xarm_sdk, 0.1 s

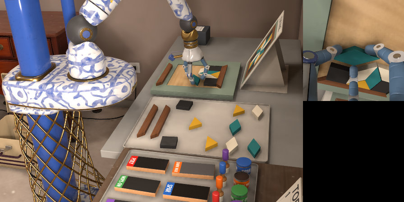R 414 310 836, 9 2 -100, 13 99 3, 48, tips 0 -32 147, 28 16 146, -28 16 147. Base. Camera 718 -1303 1594, -27 84 -46, 96 27 -7
arm.set_servo_cartesian([413.7, 310.0, 835.7, 178.0, 4.8, 172.5])
arm.set_gripper_position(290)
arm.move_thumb(0.0, -32.3, 146.7)
arm.move_index(28.0, 16.4, 146.1)
arm.move_middle(-27.5, 16.3, 146.7)
base.move(0.0, 0.0, 0.0)

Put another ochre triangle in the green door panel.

arm.set_servo_cartesian([412.1, 310.9, 840.0, 173.8, 11.0, 171.6])
arm.set_gripper_position(292)
arm.move_thumb(0.0, -32.0, 146.6)
arm.move_index(28.2, 16.5, 147.1)
arm.move_middle(-28.4, 16.2, 146.7)
base.move(0.0, -0.1, 0.0)
